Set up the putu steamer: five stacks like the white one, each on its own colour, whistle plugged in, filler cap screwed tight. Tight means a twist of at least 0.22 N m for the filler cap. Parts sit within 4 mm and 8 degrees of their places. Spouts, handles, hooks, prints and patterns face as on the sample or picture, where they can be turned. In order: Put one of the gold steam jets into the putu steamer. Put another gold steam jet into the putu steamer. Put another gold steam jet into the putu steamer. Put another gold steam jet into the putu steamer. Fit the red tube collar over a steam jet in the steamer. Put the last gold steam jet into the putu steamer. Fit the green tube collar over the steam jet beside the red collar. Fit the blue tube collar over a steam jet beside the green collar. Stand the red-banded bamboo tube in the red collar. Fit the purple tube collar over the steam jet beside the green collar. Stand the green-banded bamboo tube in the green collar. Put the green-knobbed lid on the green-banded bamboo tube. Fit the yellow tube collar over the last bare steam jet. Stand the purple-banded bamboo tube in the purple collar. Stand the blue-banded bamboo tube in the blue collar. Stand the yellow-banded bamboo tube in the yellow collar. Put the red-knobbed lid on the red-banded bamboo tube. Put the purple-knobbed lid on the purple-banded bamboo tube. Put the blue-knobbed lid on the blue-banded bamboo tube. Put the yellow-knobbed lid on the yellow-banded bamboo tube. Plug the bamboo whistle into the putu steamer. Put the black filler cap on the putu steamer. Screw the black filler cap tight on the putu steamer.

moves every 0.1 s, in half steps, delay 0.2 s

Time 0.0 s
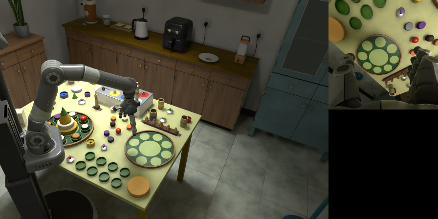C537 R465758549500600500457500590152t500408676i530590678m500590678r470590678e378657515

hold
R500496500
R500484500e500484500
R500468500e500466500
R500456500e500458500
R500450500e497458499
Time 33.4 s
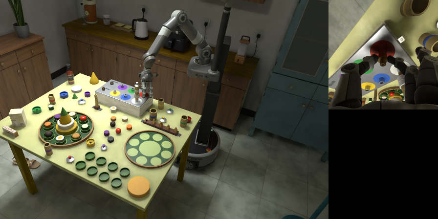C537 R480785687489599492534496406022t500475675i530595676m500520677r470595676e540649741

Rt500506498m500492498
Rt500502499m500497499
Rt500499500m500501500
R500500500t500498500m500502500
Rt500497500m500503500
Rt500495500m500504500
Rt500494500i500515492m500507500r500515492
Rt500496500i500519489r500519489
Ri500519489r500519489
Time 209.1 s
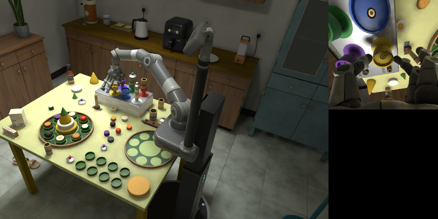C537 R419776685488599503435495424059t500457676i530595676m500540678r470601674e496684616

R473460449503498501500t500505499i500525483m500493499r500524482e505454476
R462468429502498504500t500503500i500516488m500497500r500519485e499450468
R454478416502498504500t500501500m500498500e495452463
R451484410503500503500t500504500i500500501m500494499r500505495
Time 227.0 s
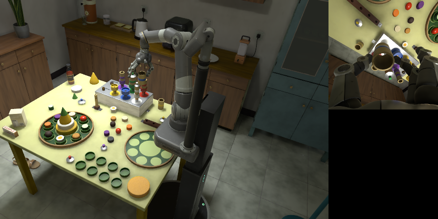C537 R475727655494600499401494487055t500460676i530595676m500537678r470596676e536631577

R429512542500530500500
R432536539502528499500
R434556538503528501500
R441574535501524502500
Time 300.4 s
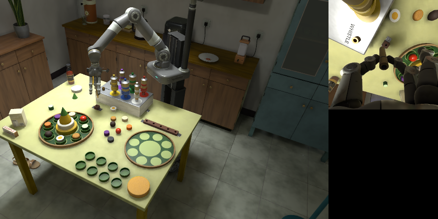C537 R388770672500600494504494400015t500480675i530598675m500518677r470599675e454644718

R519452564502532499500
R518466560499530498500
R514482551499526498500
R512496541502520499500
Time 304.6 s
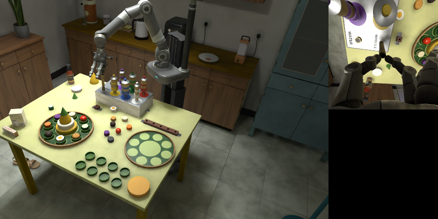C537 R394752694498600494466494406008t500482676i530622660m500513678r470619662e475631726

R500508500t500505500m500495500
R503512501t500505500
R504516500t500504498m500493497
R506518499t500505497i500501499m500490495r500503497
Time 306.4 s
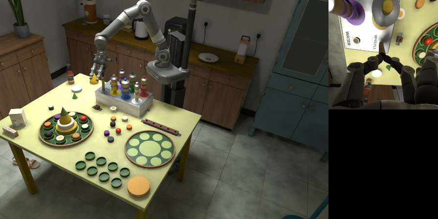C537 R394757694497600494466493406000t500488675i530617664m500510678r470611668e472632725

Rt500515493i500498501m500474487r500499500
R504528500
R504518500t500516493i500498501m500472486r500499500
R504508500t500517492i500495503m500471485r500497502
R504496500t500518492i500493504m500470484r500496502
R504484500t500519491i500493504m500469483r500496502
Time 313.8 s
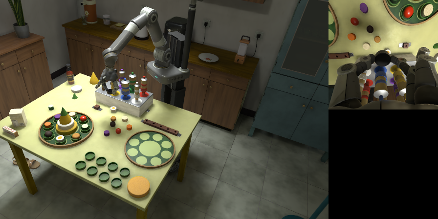C537 R420754637494600502415494552038t500467676i530602674m500528678r470595676e483635692

R484460601502510499500
R485464603502510499500
R485472603502510499500
R485478603502510499500
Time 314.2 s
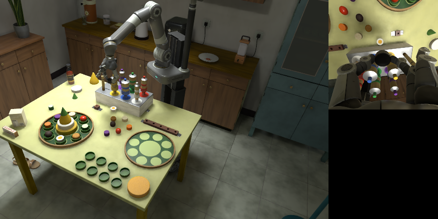C537 R416745659494600503419494558038t500467676i530602674m500528678r470595676e490629706

R483484604502510499500
R484492606502510499500
R484506608502510499500
R485518605502508499500
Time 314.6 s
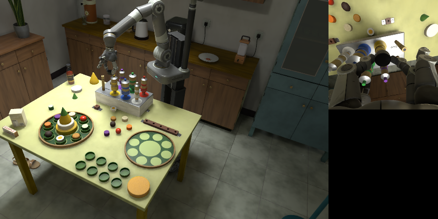C537 R413741682495600503423494564038t500467676i530602674m500528678r470595676e495625716

R485534599502508499500
R485550590500510500500
R487568580500508500500
R490580566503506501500
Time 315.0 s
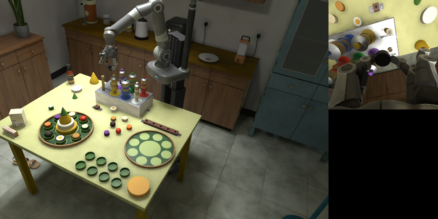C537 R409746705496600504428495569038t500467676i530602674m500528678r470595676e495625721

R493592549503504501500
R496598535501504502500
R496594521
R498582510
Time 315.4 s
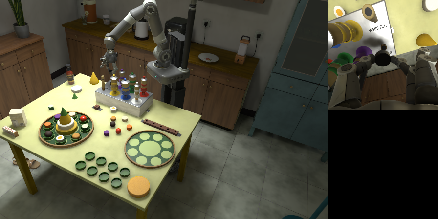C537 R408765719497600504431495572038t500467676i530602674m500528678r470595676e484628718

R501560502
R502538499
R500518500
hold
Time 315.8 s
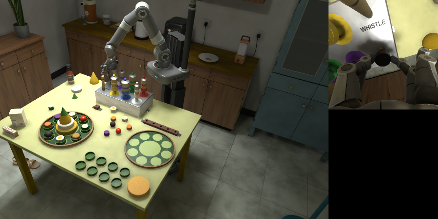C537 R407781721496600504431494573038t500467676i530602674m500528678r470595676e471634714

hold
hold
hold
R501508497
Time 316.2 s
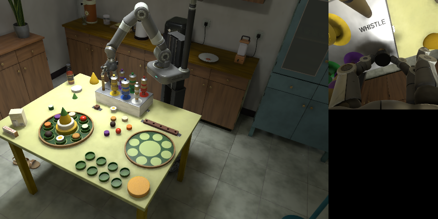C537 R407783721496600504431494573038t500467676i530602674m500528678r470595676e469635714

R501516497
R500518500
R500514500
R500510500
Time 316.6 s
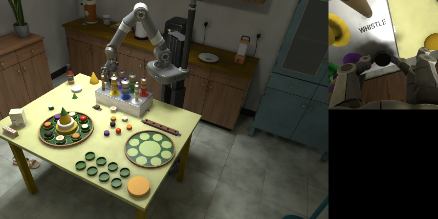C537 R407785721496600504431494573038t500467676i530602674m500528678r470595676e468635713

R500510500
R500512500
R500510500502502499500
R500506500500516500500
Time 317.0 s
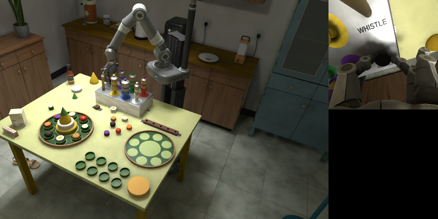C537 R407788721496600504431494572038t500467676i530602674m500528678r470595676e466637713

R500504500500532500500
R500504500500538500500
R500504500500538500500
R501502502500538500500
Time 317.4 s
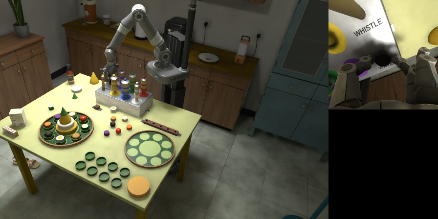C537 R407788721497600505444494582038t500468675i530602674m500529678r470595676e465638711

R501502502500538500500
R500504500502538499500
R500504500502538499500
R501502502500538500500
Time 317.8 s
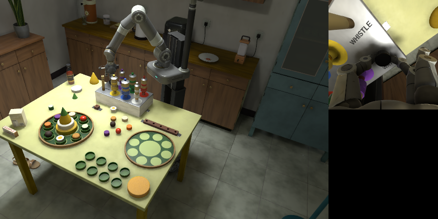C537 R407788721498600505470494595038t500467675i530602674m500528678r470595676e465639708

R501502502500538500500
R501504502500538500500
R503504501500538500500
R503502501500538500500
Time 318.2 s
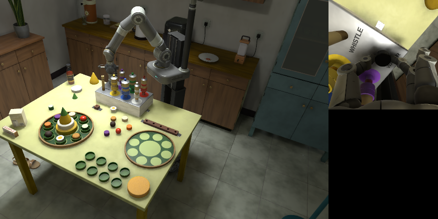C537 R407788721500600506498494600038t500467675i530602674m500528678r470595676e464640704

R501502502502538499500
R503504501502538499500e495508489
R503504501500536500500
R501502502499522498500
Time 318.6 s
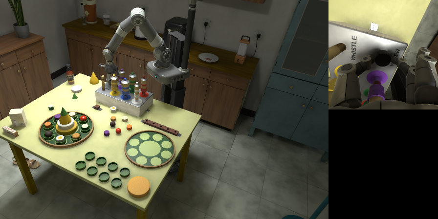C537 R407789721502600506527494596038t500467675i530602674m500528678r470595676e464641700

hold
R502504499500502500500
hold
R503502501
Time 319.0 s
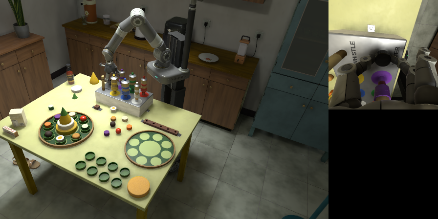C537 R407789721503600505539494592038t500467675i530602674m500529678r470595676e464642700

Rt500510498i500505497m500484496
Rt500503499i500502499m500494499
Rt500499500i500501500m500501500
Rt500498500i500499500m500502500
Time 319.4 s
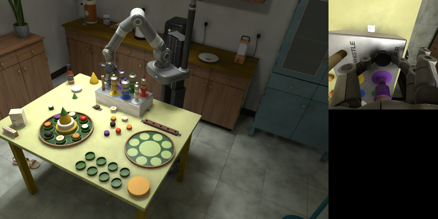C537 R407789721502600505540495592038t500467675i530602674m500529678r470595676e464642700

Rt500497500m500503500
Rt500496500i500498502m500504500
Rt500494500i500510494m500506500r500514493
Rt500496501i500516489r500517491
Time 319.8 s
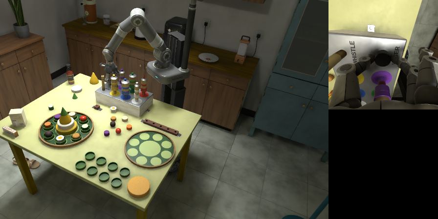C537 R407789721503600505540494592044t500464675i530601674m500531678r470595676e464642700

Rt500498501i500513491r500517490
Ri500510492r500516489
R500502500i500510492r500513490
R500506500495500502500i500508493r500509493
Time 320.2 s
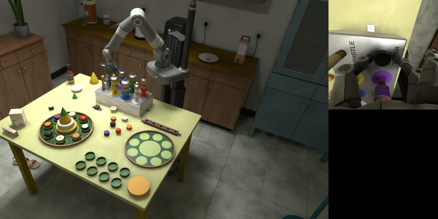C537 R407789721503600505540494592053t500460676i530615665m500537678r470612667e464642700

R500508500489492505500r500505496
R500504500491454504500
R500500500496414502500i500503497
R500500500500396500500i500503497
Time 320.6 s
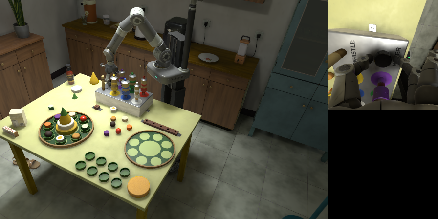C537 R407790721501600500533499594054t500460676i530620661m500537678r470624657e463641703

R500500500500394500500t500505500i500505495m500495500
R500500500500394500500t500506500
R500500500500400500500t500506500m500495500
R500500500500440500500t500503499i500505495m500496499
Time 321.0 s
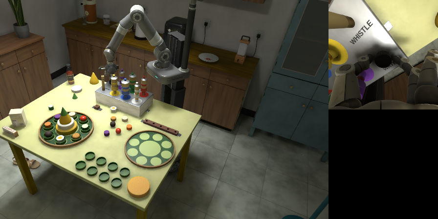C537 R407790721500600500456500590050t500462676i530619662m500535678r470624658e462639712

R500498500500490500500t500508498i500503497m500489497r500499501
R500498500500546500500t500503499i500505495m500496499r500501499
R500500500500588500500t500507498i500503497m500492498r500498501
R500500500500604500500t500510497i500499501m500486496r500494505
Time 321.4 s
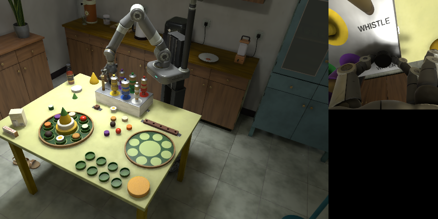C537 R407790721500600500431500573040t500467676i530618663m500530678r470623658e462639716

R500500500500608500500t500509498i500496503r500491507
R502498499500606500500i500494504m500488497r500493505
R502498499500606500500t500506499i500496503m500491498r500497502
R500500500500606500500t500502499i500501499m500497499r500505497
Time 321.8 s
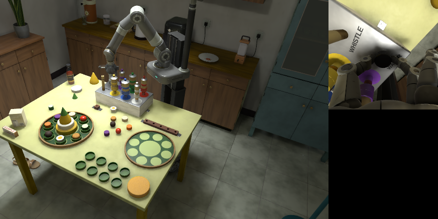C537 R407790721500600500504500600039t500467675i530615666m500529677r470613667e462640708

R500500500500598500500t500499500i500503498m500501500r500509494
R500500500501558502500t500498500i500504497m500502500
R500498500501508502500t500497500m500503500
R501498502500456500500t500496500m500504500
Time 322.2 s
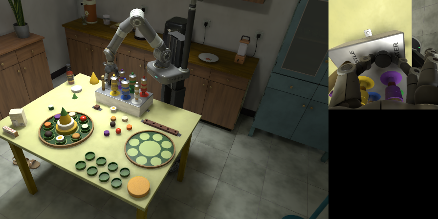C537 R407790721500600500571500570041t500466676i530615666m500531678r470615666e463643699

R501500502500416500500t500496500i500504496m500505500r500506495
R500500500500398500500t500497500i500506495e495486548
R500500500500392500500t500498500i500507494
R500498500500392500500r500505496
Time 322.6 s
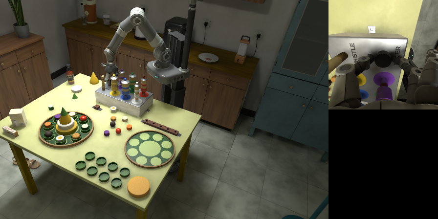C537 R407790721500600500537500593050t500463676i530618663m500536678r470616664e463641702

R500500500500394500500t500504500i500503497m500496500r500507494
R500500500500394500500
R500500500500402500500t500505500m500496500r500504496
R500500500500442500500t500500501m500499500
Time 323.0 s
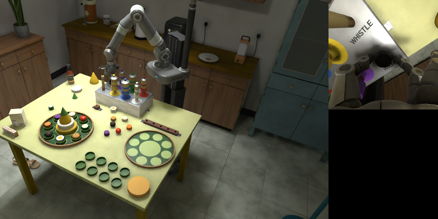C537 R407790721500600500456500590049t500463676i530624658m500535678r470622659e462639712

R500500500500490500500t500504499i500498502m500494499r500499500
R500500500499546498500t500510498i500494505m500485497r500498502
R500500500499588498500t500516495i500493506m500477493r500496503
R502500499500604500500i500492506r500494505
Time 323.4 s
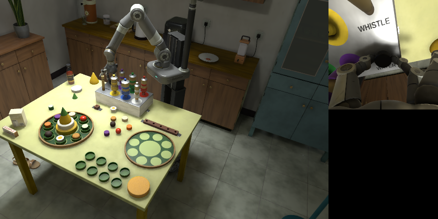C537 R407790721500600500431500573041t500466676i530623658m500531677r470620661e462638716

R502500499501606502500t500513497i500492506m500482495r500492506
R500500500500606500500t500510498i500492506m500485496r500492506
R500498500500608500500t500507499i500495503m500490498r500496503
R500500500500606500500t500502499i500501499m500496499r500502499e505510463
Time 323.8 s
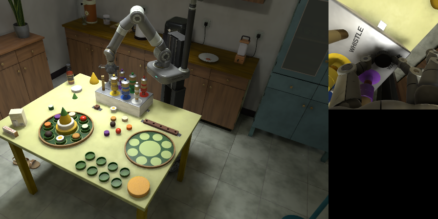C537 R407790721500600500504500600038t500468675i530614665m500529677r470613667e462640708

R502500499500598500500t500500499i500505496m500501500r500505496
R500500500500558500500t500498500m500502500
R500500500500508500500t500497500m500503500
R500500500500456500500t500496500m500504500r500504497
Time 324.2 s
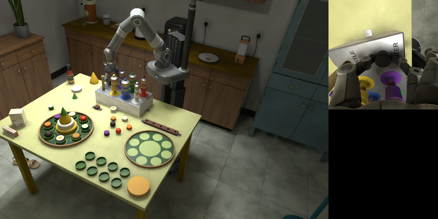C537 R407790721500600500571500570041t500466675i530614665m500530678r470611668e463642700

R501500502500416500500t500495500i500505497m500505500r500509493
R501498502500398500500i500507495
R500498500500392500500i500506495r500506495
R500500500500392500500i500504496r500505496
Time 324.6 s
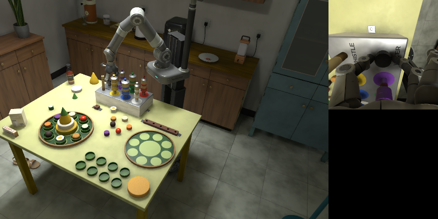C537 R407790721500600500537500593050t500462676i530619662m500535678r470615666e463641702

R498500501500394500500t500504500i500503497m500496500r500508493
R498498501500394500500
R500498500500402500500t500504500m500496500
R500500500500442500500t500504500m500496500
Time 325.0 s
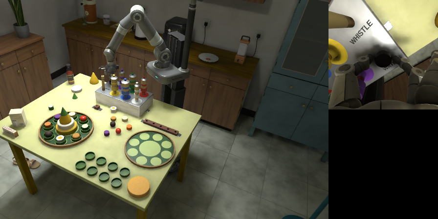C537 R407790721500600500456500590049t500462676i530624657m500535678r470621661e462639711

R500500500500490500500i500499501m500495499r500502498
R500500500500544500500i500501500m500498500r500502498
R502500499500586500500t500504499i500499501m500494498r500501499
R502500499498604501500t500510498i500493506m500485496r500498501
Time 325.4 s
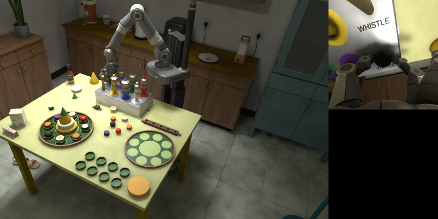C537 R407790721500600500428500569042t500466676i530624657m500531678r470622659e462639716

R500502500500608500500t500514496m500478493r500494505
R500500500500608500500i500492506m500480494r500492506e502508464
R499500498500606500500t500510497m500486496r500497503
R500500500500606500500t500503499i500501499m500495499r500503498
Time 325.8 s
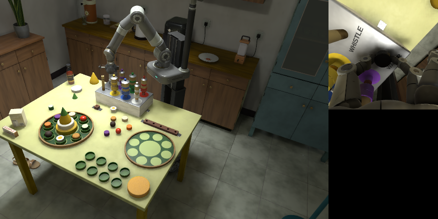C537 R407790721500600500504500600038t500467675i530619662m500529677r470615665e462640708

R500500500500600500500t500499500i500505496m500501500r500507495
R500500500500560500500t500498500m500502500
R500500500500518500500t500496500m500503500
R500500500500502500500t500496500m500504500
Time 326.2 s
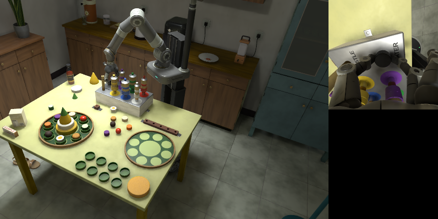C537 R407790721500600500572500570041t500466675i530618662m500530677r470617664e463642699

R500500500t500495500i500503498m500505500r500505496
Rt500497500i500504497r500506495
R500500500500492500500
R500500500500454500500m500502501r500504496
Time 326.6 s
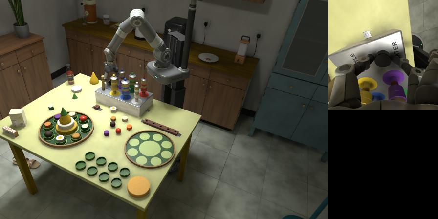C537 R407790721500600500574500567050t500462675i530622659m500535677r470619662e463643698

R500500500500412500500i500501499r500503497
R499498503500394500500i500501499r500503497
R499498503500394500500r500505496
R500500500500394500500
